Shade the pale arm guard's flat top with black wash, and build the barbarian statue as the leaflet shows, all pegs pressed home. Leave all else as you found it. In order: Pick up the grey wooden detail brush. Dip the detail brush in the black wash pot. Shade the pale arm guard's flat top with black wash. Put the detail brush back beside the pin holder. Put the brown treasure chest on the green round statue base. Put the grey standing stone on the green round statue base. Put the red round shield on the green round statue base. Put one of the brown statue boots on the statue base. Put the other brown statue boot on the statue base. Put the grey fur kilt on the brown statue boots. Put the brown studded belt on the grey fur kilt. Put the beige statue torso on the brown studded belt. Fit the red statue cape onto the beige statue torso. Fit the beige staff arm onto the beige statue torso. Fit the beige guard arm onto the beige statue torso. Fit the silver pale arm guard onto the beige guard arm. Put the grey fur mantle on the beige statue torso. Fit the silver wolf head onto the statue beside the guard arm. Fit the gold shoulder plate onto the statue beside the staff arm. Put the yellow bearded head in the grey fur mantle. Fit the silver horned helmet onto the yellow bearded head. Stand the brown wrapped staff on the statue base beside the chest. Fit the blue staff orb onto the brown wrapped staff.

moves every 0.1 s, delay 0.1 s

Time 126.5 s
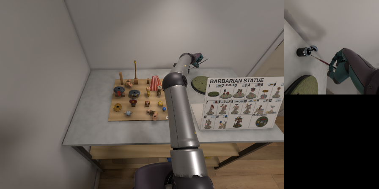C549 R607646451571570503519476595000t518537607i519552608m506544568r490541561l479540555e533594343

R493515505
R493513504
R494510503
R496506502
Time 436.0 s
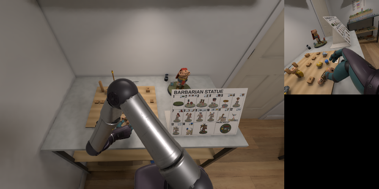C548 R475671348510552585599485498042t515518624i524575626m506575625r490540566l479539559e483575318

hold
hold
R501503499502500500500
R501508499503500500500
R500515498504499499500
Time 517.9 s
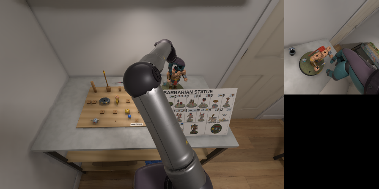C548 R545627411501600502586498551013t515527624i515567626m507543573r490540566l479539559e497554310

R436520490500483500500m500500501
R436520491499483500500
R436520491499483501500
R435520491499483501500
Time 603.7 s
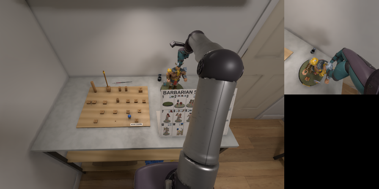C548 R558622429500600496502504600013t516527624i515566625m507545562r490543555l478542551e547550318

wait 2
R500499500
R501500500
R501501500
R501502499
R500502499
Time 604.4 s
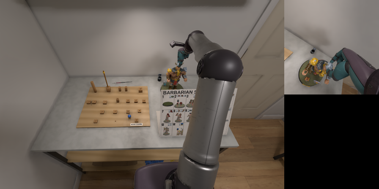C548 R558622429500600496502504600013t516527624i515566625m507545562r490543555l478542551e547550318

hold
R500502499
hold
R500502498
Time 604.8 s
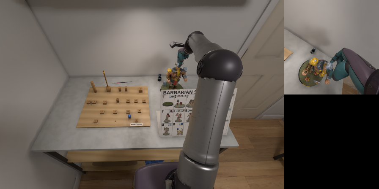C548 R558623429500600496502504600013t516527624i515566625m507545562r490543555l478542551e547550319

R500502498
R500503499
R500503499
hold
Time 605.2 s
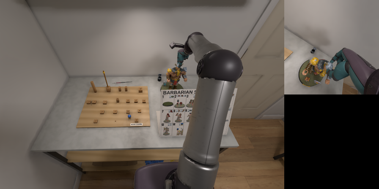C548 R561622428500600496502504600013t516527624i515566625m507545562r490543555l478542551e550549317

R500502499
R500502499
hold
hold
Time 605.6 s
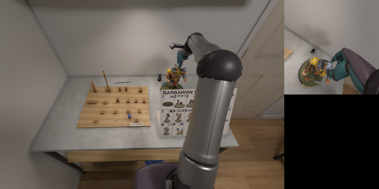C548 R561623428500600496502504600014t516527624i515566625m507545562r490543555l478542551e550549318

Rt501511497i502488497
Rt500504499i500496499
Rt500499500i500501500
Rt500497500i500503500
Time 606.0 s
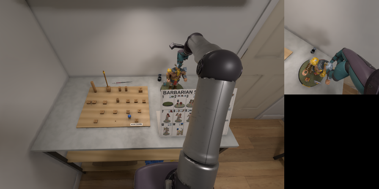C548 R561623428500600496502504600015t515525624i515567625m507545562r490543555l478542551e550549318

Rt500496500i500505500
Rt500493500i500508500m500499505r500498504l500498504
Rm500499506l500499503
Rt500497500i500503500m499501507r500498507l501498506
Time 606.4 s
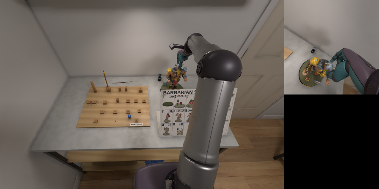C548 R558625429500600496502504600026t515518624i515575625m507544567r490541559l478540554e547551319

Rm499500506r500500504l501500503
Rm500500505r500500503l500500503
R501498499t500501501m500499504r500500502l500500502
R501493499m500500502r500500502
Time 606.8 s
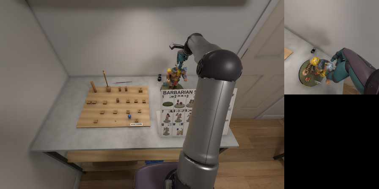C548 R558625429500600496502504600026t515519624i515575625m506544573r490541563l478540558e547551319

R501486499r500500502
R500474501m500500501r500500502l500500501
R498466504500499500500
R487463508500498500500r500499501
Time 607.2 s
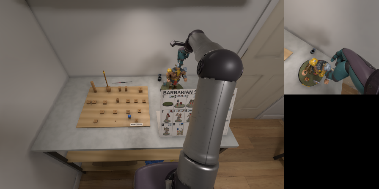C548 R558616430500600496501504600025t515519625i515575625m506543574r490541566l478540559e546550318

R474469510500497500500l501499501
R458486507500496500500
R446504502501496500500
R439517498501496500500
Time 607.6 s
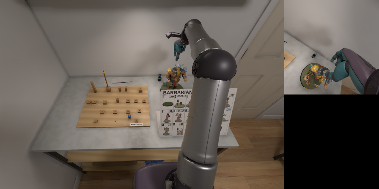C548 R544613433500600496497504600025t515519625i515575625m506543574r490540566l479539560e542550319

R436523496501496500500
R435525495501496500500
R434526495501496500500
R434526495501496501500
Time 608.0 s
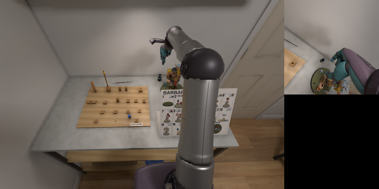C548 R525620432500600497493503600025t515519625i515575625m506543574r490540566l479539560e533550319

R434525496501496501500
R438524496501496500500
R444522496500496500500
R457517497500497500500
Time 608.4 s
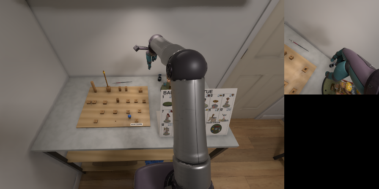C548 R501629431500600497488503599025t515519625i515575625m506543574r490540566l479539560e524552321

R469511498
R482506498
R490503498
hold
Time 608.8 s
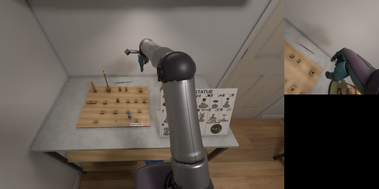C548 R495632430500600498487502599025t515519625i515575625m506543574r490540566l479539560e520554322

R499501499
R500500499
hold
hold
hold
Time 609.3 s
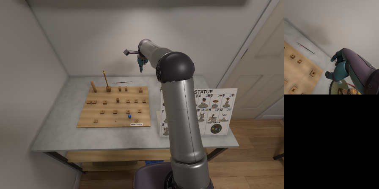C548 R494632431500600498487502599025t515519625i515575625m506543574r490540566l479539560e520554322

hold
hold
R502499499
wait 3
R501498499
R501495499e503497501
R501489499e503491501
R502481499e502483501
R501473498e500477500
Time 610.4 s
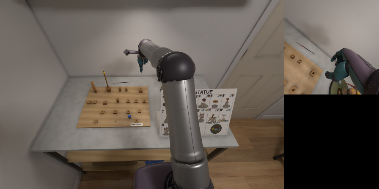C548 R494631431500600498487502599025t515519625i515575625m506543574r490540566l479539560e521552322

R501468499e500474500
R501468499e500473500
R501470499e500473501
R501470499e500473501
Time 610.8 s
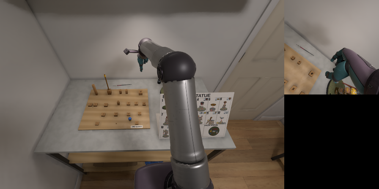C549 R498626429500600498487502599025t515519625i515575625m506543574r490540566l479539560e524549320

R501471499e500473501
R501471499e500473501
R501471499e500473501
R501472499e500473501
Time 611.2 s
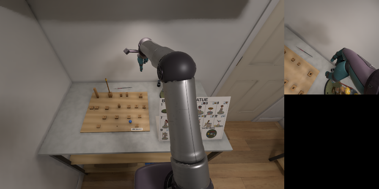C549 R498629427500600498487502599025t515519625i515575625m506543574r490540566l479539560e524550318

R502472499e500473501
R502471499e500473501
R502473498e500473501
R501478498e500475502
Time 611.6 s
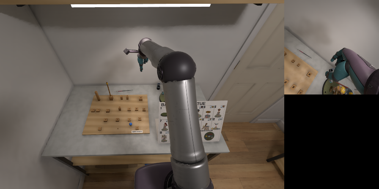C548 R498630430500600498486502599025t515519625i515575625m506543574r490540566l479539560e524552321

R501487498e500484502
R501494499e500493502
Re500499501
hold
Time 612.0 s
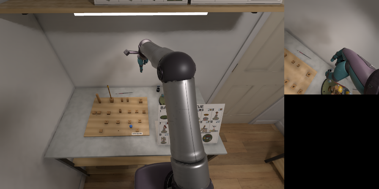C548 R500634427500600498487502599025t515519625i515575625m506543574r490540566l479539560e527555318

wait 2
Rt500498500i501502501m500500502
Rt500490501i501511502m499502516
Rt500479501i503521501m498514536
Rt500473499i506525499m498545547
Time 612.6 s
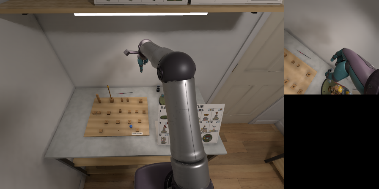C548 R501634427500600498487502599041t515510626i516586627m505545592r490540566l479539560e527555318

Rt500478497i504519497m499559534
Ri506511498m502544514
Rm502525501
hold
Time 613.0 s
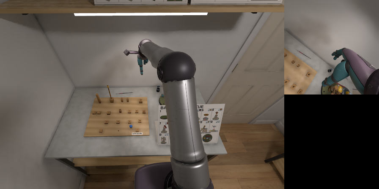C548 R501634427500600498487502599096t515488623i523605624m506601626r490540566l479539560e527555318

hold
hold
R496501498500499500500t500510502i500494501m500494500
R489504498t500517502i500488501m500488500
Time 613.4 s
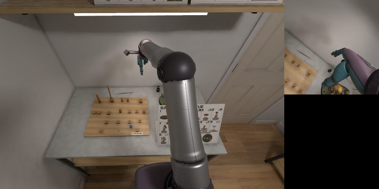C548 R500634427500600498486502599096t515490623i524602625m506605626r490540566l479539560e527555318

R476509497501498500500i500490500
R464514497501497500500t500511500m500489500
R452518497501496500500t500509500i500494499m500489500
R444521497501496500500t500511500i500490500m500488500
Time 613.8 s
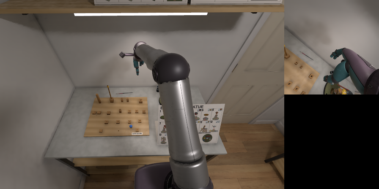C548 R489638426500600498483502599068t515507625i524591626m506590626r490540566l479539560e522558319

R439523496501496500500t500511500i500489500m500488500
R437524495501496500500t500509500i500489500m501488500
R437524495501496500500t500508500i500489500m501488500
R438524495501496501500t500509500i500488500m500487500
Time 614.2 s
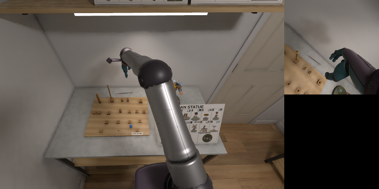C548 R469646425501600499479501598042t515519625i524577626m507575626r490540566l479539560e511566322

R438524496501496501500t500510500i500488500m500494500
R439524496501496501500t500504500i500494500m500494500
R443522496501496500500t500501499m500498499
R450520496501497500500t500506498i500497499m500494499r500500499l500500499
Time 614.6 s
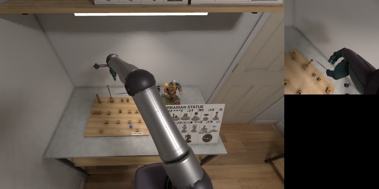C548 R448655424500600499474501597025t515526625i524567626m507566626r490540566l479539560e500577324

R462518496501497500500t500502500i500498500m500499500r500501500l500501500
R474518497r500501500
R486518498500498501500r500500501
R494517498
